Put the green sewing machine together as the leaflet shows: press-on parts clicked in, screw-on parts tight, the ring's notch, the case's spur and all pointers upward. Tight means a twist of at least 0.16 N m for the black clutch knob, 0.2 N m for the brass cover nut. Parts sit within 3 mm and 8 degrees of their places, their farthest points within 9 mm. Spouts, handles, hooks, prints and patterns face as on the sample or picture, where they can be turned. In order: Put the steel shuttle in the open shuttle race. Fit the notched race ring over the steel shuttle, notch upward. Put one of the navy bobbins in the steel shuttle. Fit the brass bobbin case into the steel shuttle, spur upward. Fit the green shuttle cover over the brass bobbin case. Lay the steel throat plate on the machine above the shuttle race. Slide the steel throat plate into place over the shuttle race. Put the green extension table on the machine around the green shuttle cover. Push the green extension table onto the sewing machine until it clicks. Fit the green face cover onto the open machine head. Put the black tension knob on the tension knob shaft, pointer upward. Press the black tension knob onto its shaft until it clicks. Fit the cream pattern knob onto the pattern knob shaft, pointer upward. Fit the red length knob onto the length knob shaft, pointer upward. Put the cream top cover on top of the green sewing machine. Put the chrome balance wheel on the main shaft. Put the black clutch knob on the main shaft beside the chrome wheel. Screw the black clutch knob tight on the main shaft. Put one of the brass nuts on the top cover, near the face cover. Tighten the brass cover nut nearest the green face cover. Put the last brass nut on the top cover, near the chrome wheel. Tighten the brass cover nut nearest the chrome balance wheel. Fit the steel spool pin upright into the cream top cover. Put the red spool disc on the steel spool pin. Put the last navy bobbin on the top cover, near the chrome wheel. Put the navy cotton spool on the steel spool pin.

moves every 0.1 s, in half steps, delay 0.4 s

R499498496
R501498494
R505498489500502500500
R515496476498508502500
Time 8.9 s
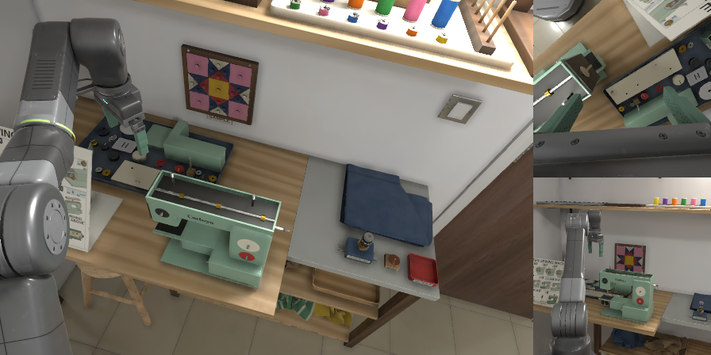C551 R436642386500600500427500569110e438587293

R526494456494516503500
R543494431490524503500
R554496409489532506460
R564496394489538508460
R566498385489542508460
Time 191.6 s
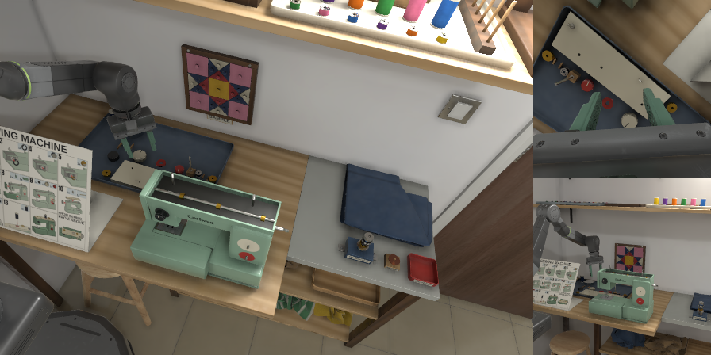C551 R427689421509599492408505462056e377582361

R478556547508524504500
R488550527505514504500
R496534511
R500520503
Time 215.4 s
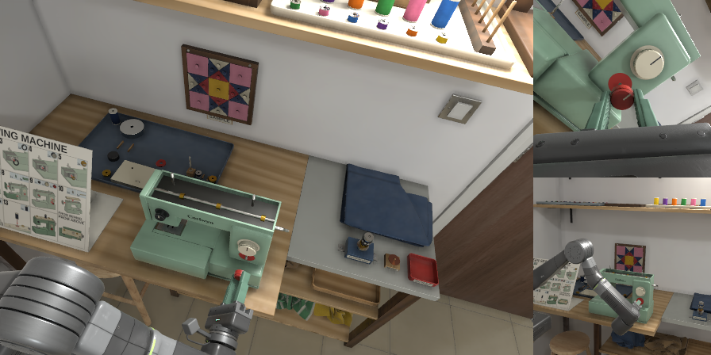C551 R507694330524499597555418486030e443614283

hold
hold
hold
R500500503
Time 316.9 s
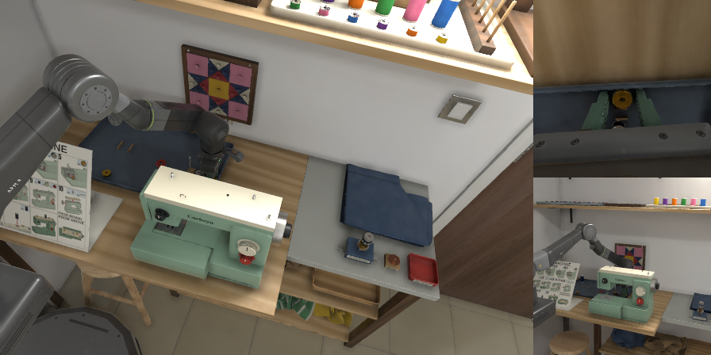C551 R480723424500600500478500403036e422606381

hold
R497498500500500500492
hold
R497498500500500500492
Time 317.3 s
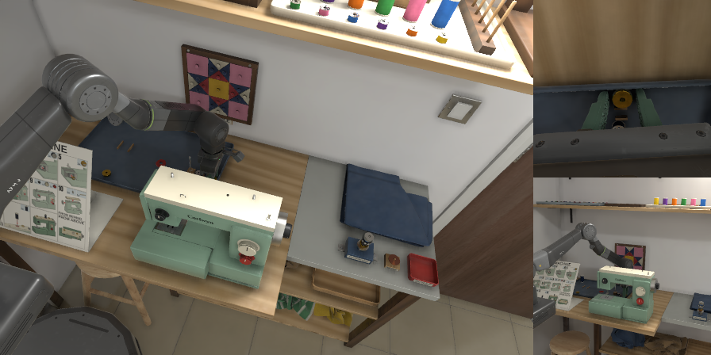C551 R480723424500600500478500402028e422606381

hold
R499498498500500500492
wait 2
R498488497
R498476497
R498454497
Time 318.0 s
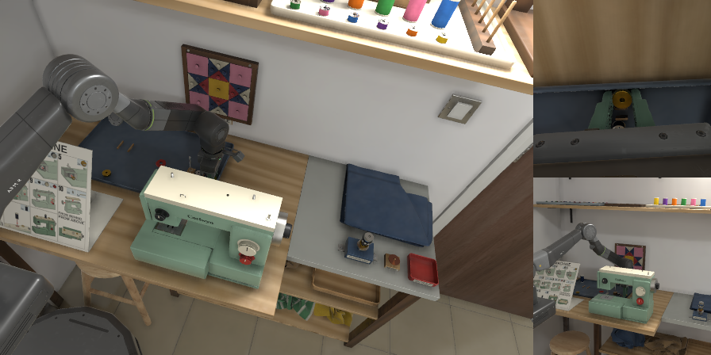C551 R480723424500600500478500402025e422606381

R495438494500498500500
R493426485502494499500
R490422475502488499500
R485408461502482499500
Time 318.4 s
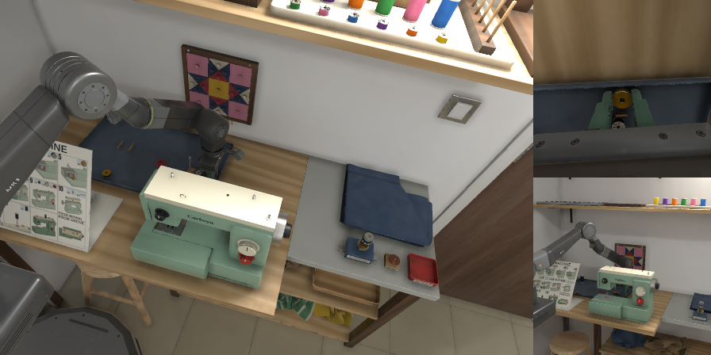C551 R480720424500600500478500402025e422604381

R480394449502478496500
R476384437503476495500
R474380431505474493500
R473376434508474491500
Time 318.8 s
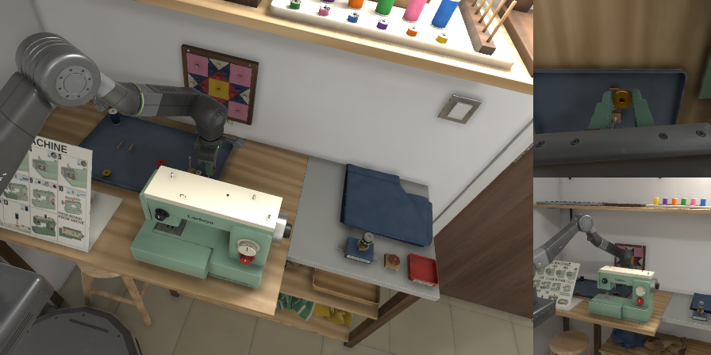C551 R478701419501600501487501401025e417588373

R473374437508474491500
R474374439505474491500
R475378436502474493500
R470388424497474500500
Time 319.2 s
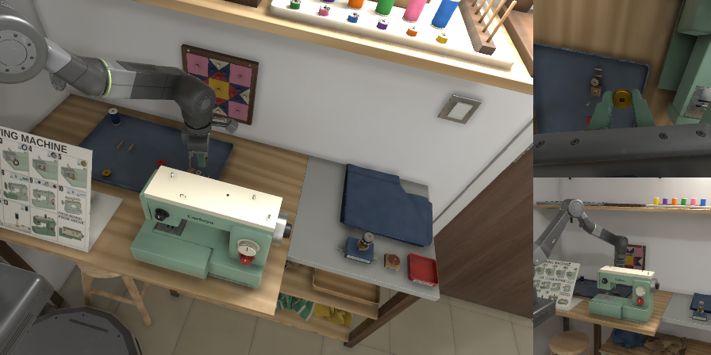C551 R474679407505600505503505400025e409572362

R466406412491472505500
R467440406486474508500
R470474414485480510500
R479506438487488510500
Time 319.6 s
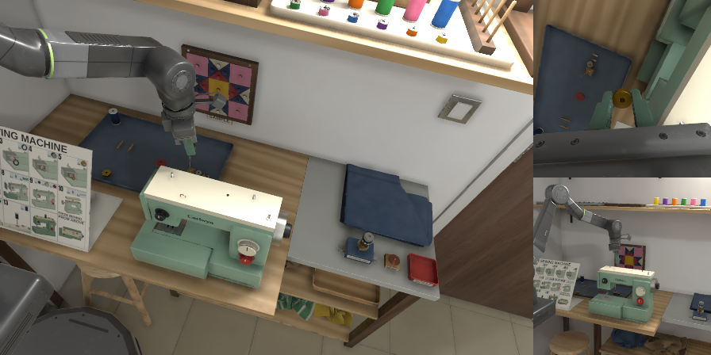C551 R468650391508599510526508404025e392552340

R487522464492492506500
R493524485495496504500
R496514495
R497506500
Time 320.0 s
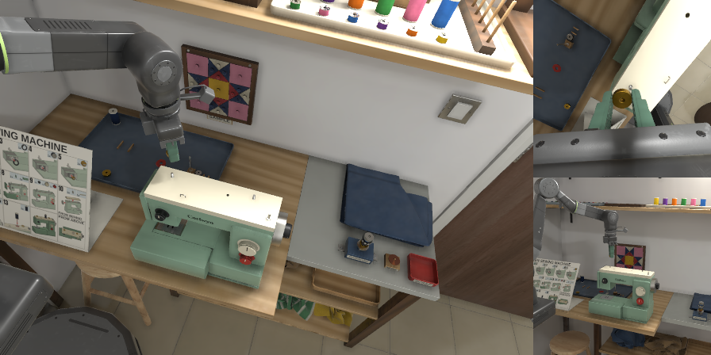C551 R462642375502600503539502408025e387547331

hold
hold
hold
hold
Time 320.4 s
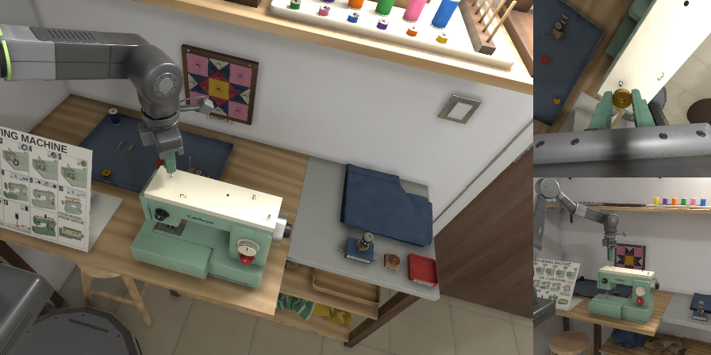C551 R461646372500600500541500409025e388548331

R497502500
R498506501
R500508503
R500508503499500498500
R498510501
R499510498
R499510498
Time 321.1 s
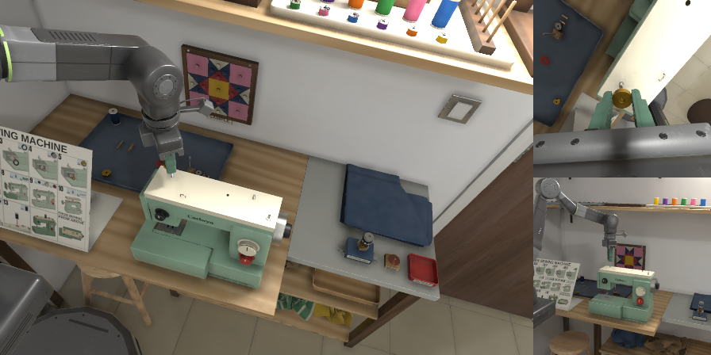C551 R461647372500600500541500409025e388548332

R499510498
R497510500
R497508500
R497504500
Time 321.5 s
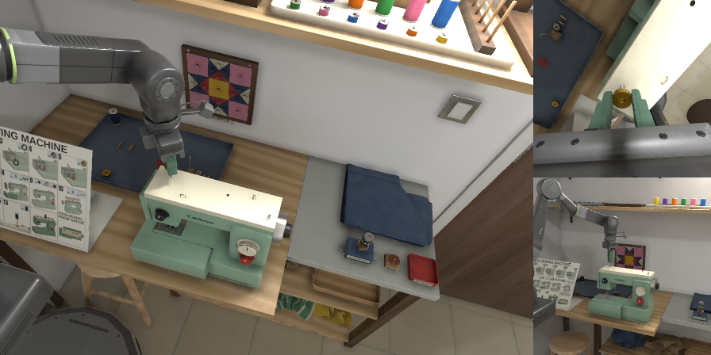C551 R462649372500600499541499409025e389548333

R499502498
R499502498
R497502500
R497502500
